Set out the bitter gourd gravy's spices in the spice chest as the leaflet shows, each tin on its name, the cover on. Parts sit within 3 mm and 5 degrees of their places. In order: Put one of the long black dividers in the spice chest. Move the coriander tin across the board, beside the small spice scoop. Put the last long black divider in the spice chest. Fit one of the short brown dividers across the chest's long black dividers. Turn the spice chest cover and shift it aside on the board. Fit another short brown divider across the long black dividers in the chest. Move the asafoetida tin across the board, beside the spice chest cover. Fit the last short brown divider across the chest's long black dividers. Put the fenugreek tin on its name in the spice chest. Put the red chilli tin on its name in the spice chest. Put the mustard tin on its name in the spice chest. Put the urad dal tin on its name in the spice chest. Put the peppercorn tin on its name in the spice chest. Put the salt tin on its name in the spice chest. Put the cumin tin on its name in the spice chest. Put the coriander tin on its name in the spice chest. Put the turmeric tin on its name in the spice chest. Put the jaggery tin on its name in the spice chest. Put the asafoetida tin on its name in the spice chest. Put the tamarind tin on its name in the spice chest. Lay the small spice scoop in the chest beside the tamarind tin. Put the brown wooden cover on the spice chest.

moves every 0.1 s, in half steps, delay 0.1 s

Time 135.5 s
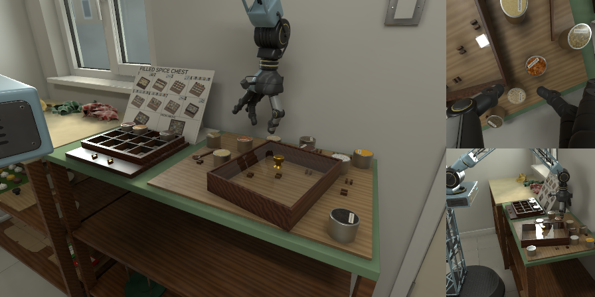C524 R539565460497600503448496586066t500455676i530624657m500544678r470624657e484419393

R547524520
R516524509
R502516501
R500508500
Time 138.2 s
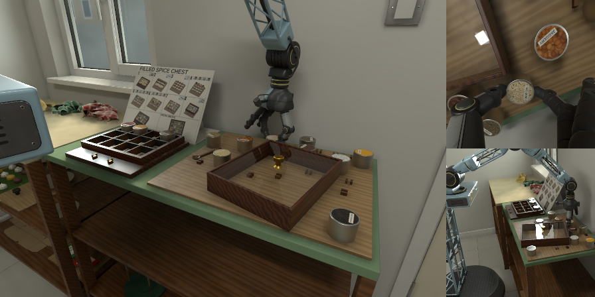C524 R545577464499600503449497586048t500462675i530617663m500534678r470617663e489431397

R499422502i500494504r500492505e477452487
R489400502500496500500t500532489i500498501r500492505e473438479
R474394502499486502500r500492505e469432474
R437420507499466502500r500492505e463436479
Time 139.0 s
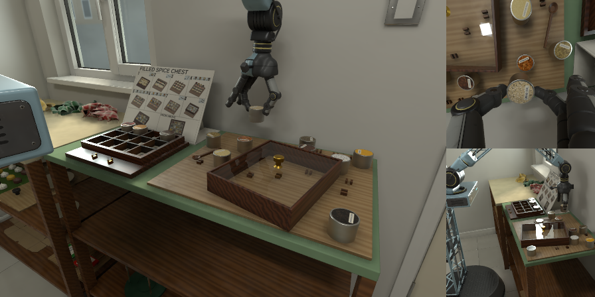C524 R522552467498600502418497557048t500463675i530602674m500535678r470599675e475409391

R374504518499432502500
R375504519499432502500
R375506519501432503500
R374504518501432503500
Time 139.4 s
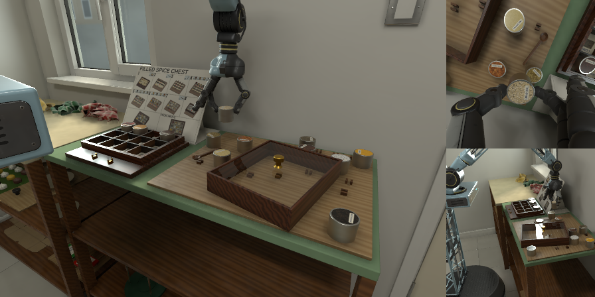C524 R499553470498600501401498517048t500463675i530602674m500535678r470598676e470405392

R375504516499432502500
R375504519500432500500
R375506519500434500500
R377504517501434503500e464498524
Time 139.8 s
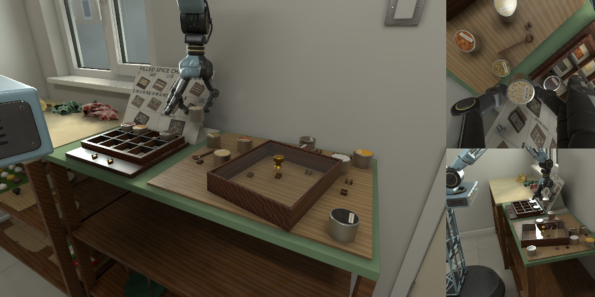C524 R472555474498600499406497466048t500463675i530602674m500535678r470598676e464403394

R377504517501434503500e466502525
R374506518501432503500
R382514516500436500500
R419536512500456500500
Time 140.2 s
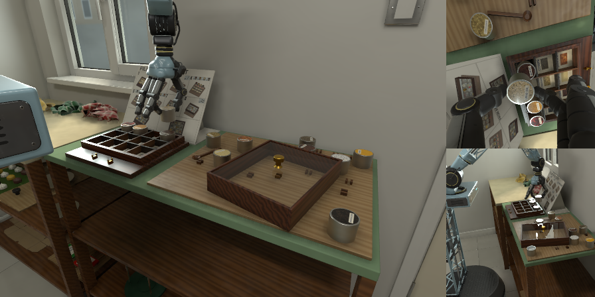C524 R445556477498600498434497425048t500463675i530602674m500535678r470598676e457404400

R455556505501478503500
R484552501501492503500
R498530499
R500512500
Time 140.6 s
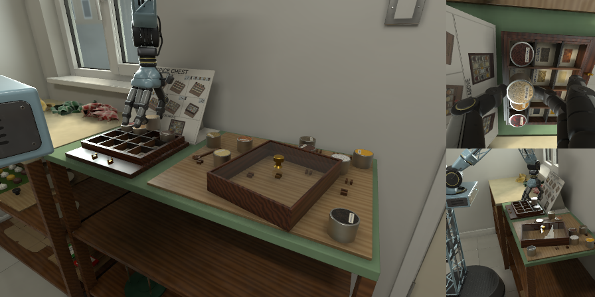C524 R434566479498600497452497412048t500463675i530602674m500535678r470598676e454411408

R500506500
R500504500
hold
hold
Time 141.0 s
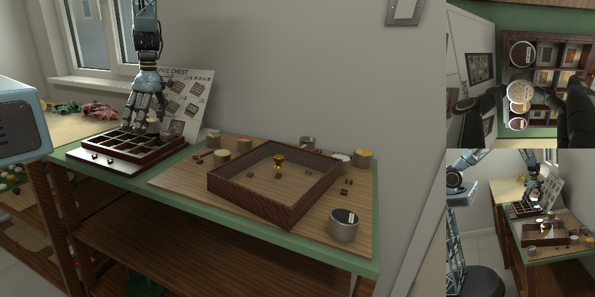C524 R433568479498600497452497412048t500463675i530602674m500535678r470598676e454411408

R501500498
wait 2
R501506498501498498500
R502516497
R502528497
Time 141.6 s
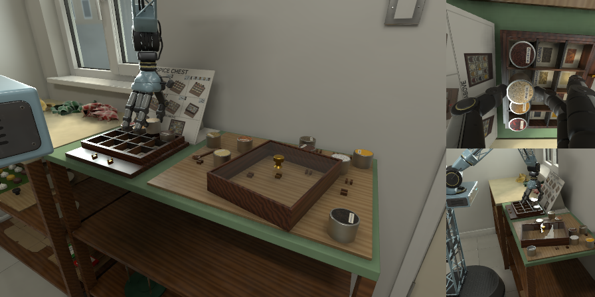C524 R434569479499600498452497412048t500463675i530602674m500535678r470598676e454412409

R501536498
R501532498
R500520500t500525493i500505497m500462486
R500510500t500509498i500502499m500486497
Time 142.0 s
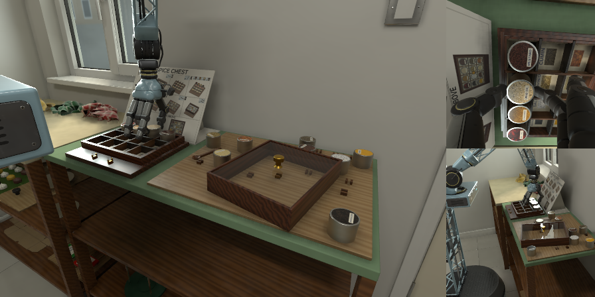C524 R434576479499600498452497412048t500463675i530602674m500535678r470598676e454416412

R500504500t500499500i500499500m500500501
Ri500498501m500501500
Rt500499500
Ri500497502m500500499
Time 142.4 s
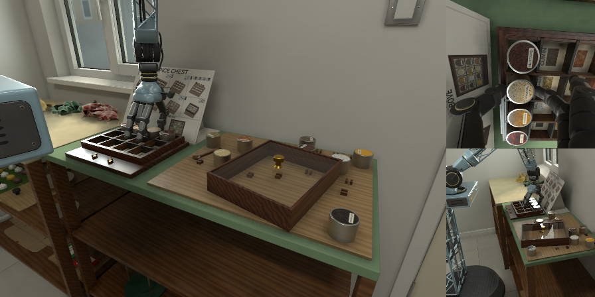C524 R434577479499600498452498412053t500461675i530602674m500537679r470598676e454416412

Rt500497500i500502499m500502499r500505497
Rt500494500i500511493m500505499r500512493
Rt500494500i500515490m500505500r500515490
R500498500t500497500i500510493m500503500r500516490
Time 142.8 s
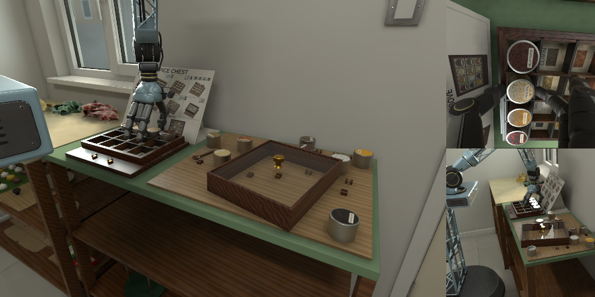C524 R434576479499600498452498412060t500457675i530608671m500540677r470605671e454416412

R501488498t500499501i500511491r500515489
R505474496501502498500t500499501i500509492m500501501r500511491
R516454484501512498500i500509492m500501500
R532444468500524500500t500499500i500508493m500501500r500503497
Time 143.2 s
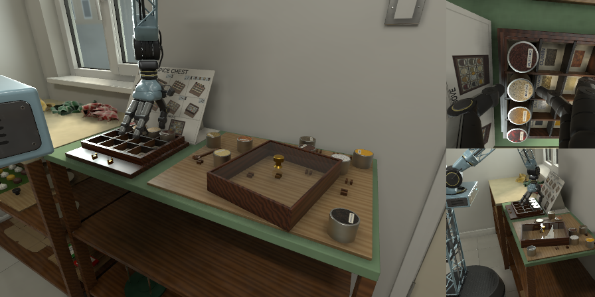C524 R435573478499600499451498413064t500455676i530616664m500543678r470622659e454412409

R559456443499542502500r500502498
R580478422499558502500i500507494
R590492411500568500500i500503497
R591496410500570500500i500505496
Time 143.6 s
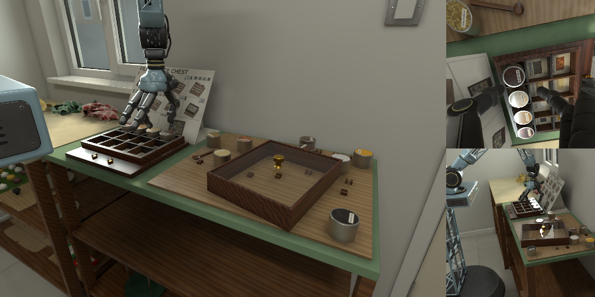C524 R445565468498600499429498430066t500454676i530620661m500543678r470624657e457404400

R591498410497568501500i500505496e516470455
R594500409497568501500i500505496
R591498410498568499500
R591498407498568499500
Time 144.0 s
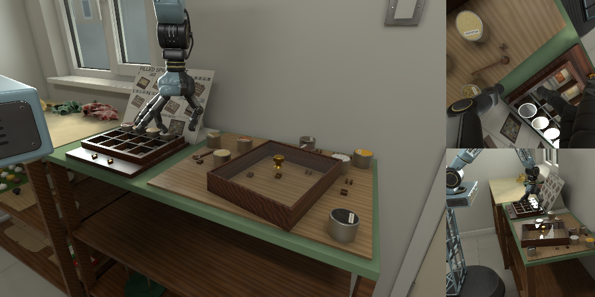C524 R468565446498600500402498481066t500454676i530625657m500543678r470624657e461395387

R591498410500568500500
R593500411499568502500
R591498410497568501500i500502498
R593498411498566499500
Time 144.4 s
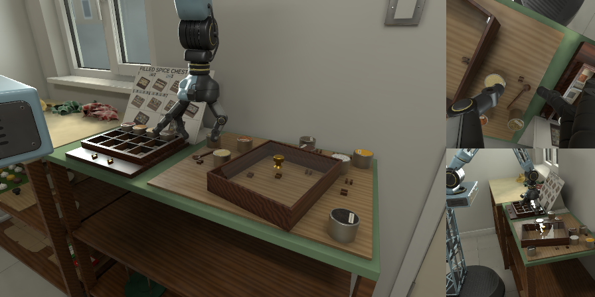C524 R487565427497600501405497531066t500454676i530623659m500543678r470624657e468393377

R590498411498566499500e526492462
R591500410500568500500e526496462
R591500410500568500500e529498462
R591498410498568499500e530502460
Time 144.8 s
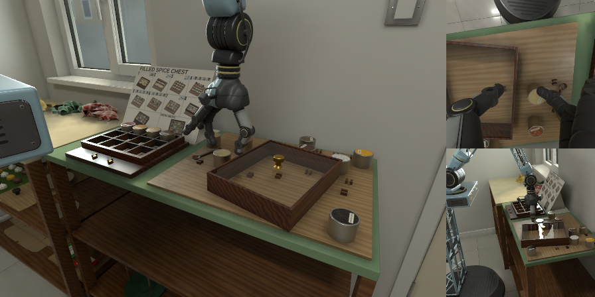C524 R504564410498600502427497569066t500454676i530623659m500543678r470624657e473392370

R591498410498568499500e532502461
R590500411500568500500e532506464
R590500411500568500500e530508467
R591498410498568499500e529512469
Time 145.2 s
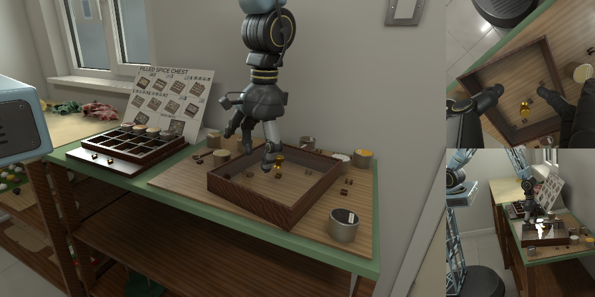C524 R526564389499600504476496597066t500454676i530623659m500543678r470624657e482393359

R591498410498568499500e529514472
R593498411498568499500e531516475
R592500413498566499500e532520481
R588502415498564499500e533522484
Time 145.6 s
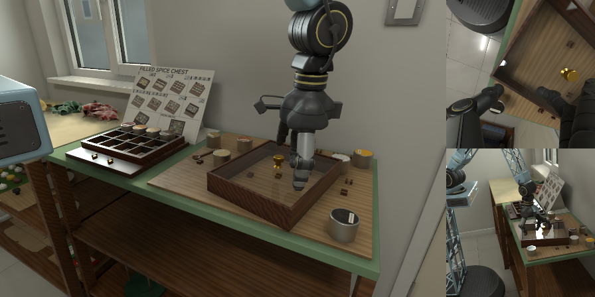C524 R543564372500600503521497598066t500454676i530623659m500543678r470624657e487395355

R574512427499556497500e533528487
R556522444501542498500e535530492
R532526468500524500500e526526498
R511522488
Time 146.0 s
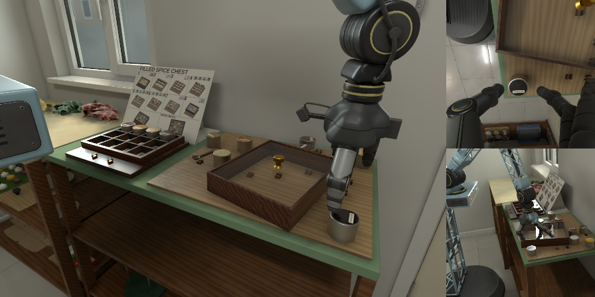C524 R560567355502600503560496580066t500454676i530623659m500543678r470624657e496402351

R500514500
R499506502499500497500
R500504500
hold
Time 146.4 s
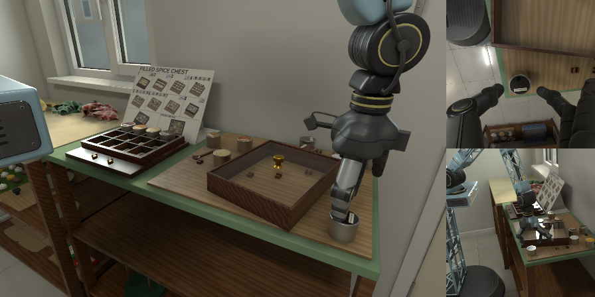C524 R561570355502600503562496579066t500454676i530623659m500543678r470624657e497404352

hold
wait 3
R499500502
hold
hold
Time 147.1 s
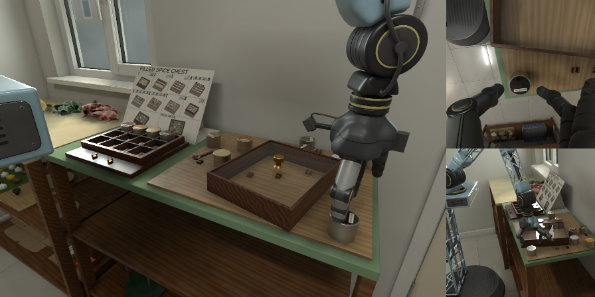C524 R561570355502600503562496579066t500454676i530623659m500543678r470624657e497404352

hold
R501508498
R504518498
R504530498
R504538498
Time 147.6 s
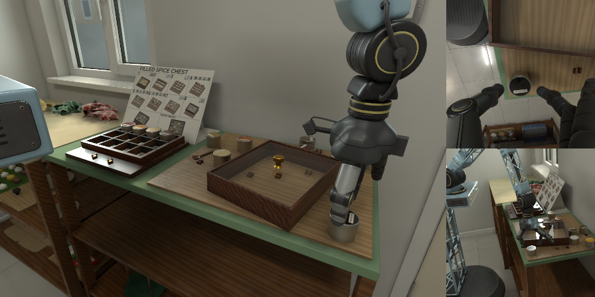C524 R561573355502600503562496579066t500454676i530623659m500543678r470624657e499406352

R501532498
R502520501t500502500i500502498m500498500
R499508502t500505500m500495500
R499504502
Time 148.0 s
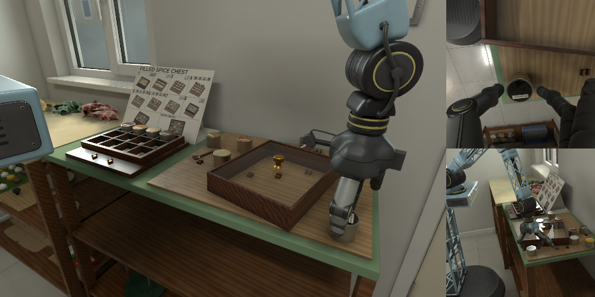C524 R562578355502600503562496579063t500456676i530622659m500542678r470624657e502410352

R500502500t500505500m500495500
R500502500t500505500m500495500
R500502500t500505500m500495500
Rt500499500m500495500
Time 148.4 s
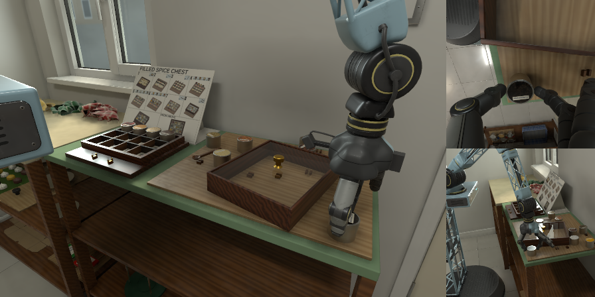C524 R562579355502600503562496579052t500461676i530622660m500536678r470624657e502410352

Rt500505499m500492499r500500501
Rt500518495i500499500m500474492r500496503
R500498500t500531490i500496504m500458483r500493506
R498486499t500534488i500493506m500454479r500493506
R497468501t500534488i500493505m500453478r500492506
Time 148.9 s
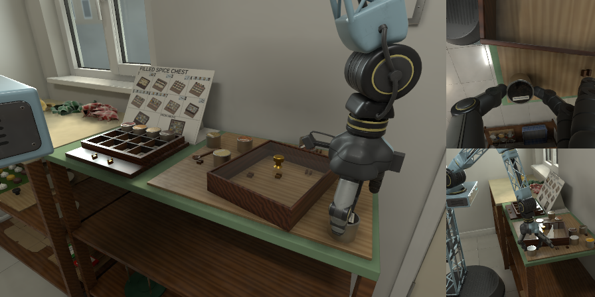C524 R562578355502600503562496579048t500463675i530617664m500534678r470619662e502409351

R490442508500502500500i500493505r500492506
R478420519500506500500i500493505r500492505
R451416539499514502500i500493504r500492505
R424428557499520502500r500492505
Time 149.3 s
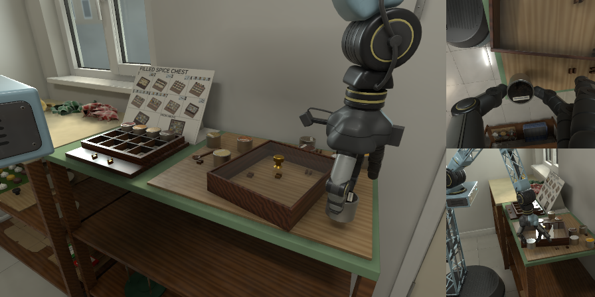C524 R556563359503600503566496575048t500463675i530608670m500534678r470609668e491398354

R404456572499526502500i500496502r500492505
R395480578497528501500i500494503m500452478r500492505e421464565
R392494583499530502500i500494503r500491504e424476569
R392498583500528500500
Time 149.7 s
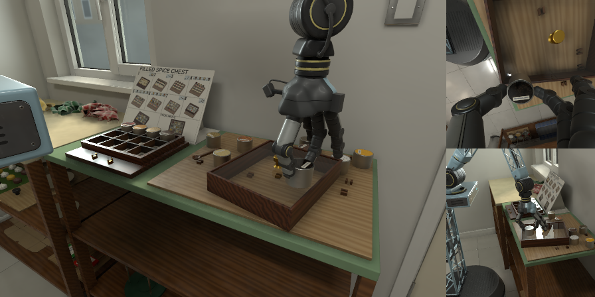C524 R535557375503600502580496561048t500463675i530601674m500534678r470599674e474390366

R392500579500528500500i500495502r500495502e431482547
R395500578499528502500e444482532
R398500578499526502500i500496502e453482519
R398498578499526502500e455484515
